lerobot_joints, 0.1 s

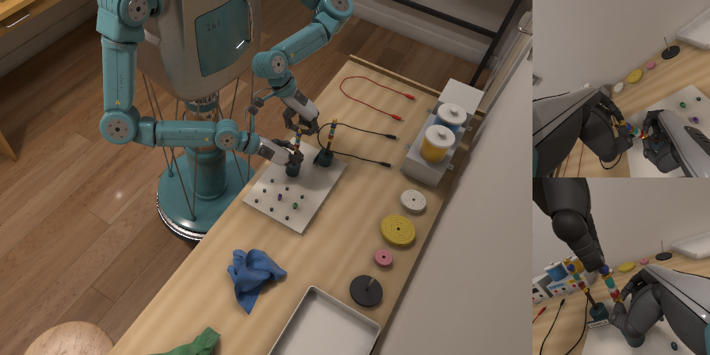R joints 11 28 -44 103 4 -23 93, 441 -27 107, 19 84 -50, 98 -22 0, 0, tips 18 35 107, 19 55 109, 6 45 63. L joints 72 2 -90 95 34 -106 111, 439 -28 188, 0 0 -100, -91 -41 0, 0, tips 18 -35 106, 19 -57 108, 7 -43 66. Torso joints 402. Base. Camera 891 -759 1133, -36 47 -81, 75 66 5
{"right_j1.pos": 10.5, "right_j2.pos": 27.8, "right_j3.pos": -44.3, "right_j4.pos": 102.5, "right_j5.pos": 4.4, "right_j6.pos": -22.7, "right_j7.pos": 92.7, "right_grip.pos": 0, "right_thumb_x.pos": 17.8, "right_thumb_y.pos": 35.3, "right_thumb_z.pos": 106.7, "right_index_x.pos": 18.9, "right_index_y.pos": 55.2, "right_index_z.pos": 108.7, "right_middle_x.pos": 6.0, "right_middle_y.pos": 45.3, "right_middle_z.pos": 63.2, "left_j1.pos": 71.9, "left_j2.pos": 2.0, "left_j3.pos": -90.3, "left_j4.pos": 94.9, "left_j5.pos": 34.1, "left_j6.pos": -106.5, "left_j7.pos": 111.4, "left_grip.pos": 0, "left_thumb_x.pos": 17.5, "left_thumb_y.pos": -34.7, "left_thumb_z.pos": 105.8, "left_index_x.pos": 19.4, "left_index_y.pos": -57.1, "left_index_z.pos": 108.1, "left_middle_x.pos": 6.6, "left_middle_y.pos": -43.3, "left_middle_z.pos": 65.8, "t1.pos": 401.6, "forward.pos": 0.0, "left.pos": 0.0, "turn_left.pos": 0.0}

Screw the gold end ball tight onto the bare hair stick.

{"right_j1.pos": 10.5, "right_j2.pos": 27.8, "right_j3.pos": -44.2, "right_j4.pos": 102.7, "right_j5.pos": 4.4, "right_j6.pos": -22.9, "right_j7.pos": 92.7, "right_grip.pos": 1, "right_thumb_x.pos": 20.3, "right_thumb_y.pos": 49.8, "right_thumb_z.pos": 99.2, "right_index_x.pos": 21.4, "right_index_y.pos": 41.0, "right_index_z.pos": 98.9, "right_middle_x.pos": 6.0, "right_middle_y.pos": 45.3, "right_middle_z.pos": 63.3, "left_j1.pos": 72.8, "left_j2.pos": 3.9, "left_j3.pos": -91.6, "left_j4.pos": 97.0, "left_j5.pos": 34.3, "left_j6.pos": -102.7, "left_j7.pos": 108.0, "left_grip.pos": 0, "left_thumb_x.pos": 19.1, "left_thumb_y.pos": -48.3, "left_thumb_z.pos": 99.0, "left_index_x.pos": 21.0, "left_index_y.pos": -43.9, "left_index_z.pos": 100.5, "left_middle_x.pos": 6.6, "left_middle_y.pos": -43.2, "left_middle_z.pos": 64.8, "t1.pos": 401.0, "forward.pos": 0.0, "left.pos": 0.1, "turn_left.pos": 0.0}
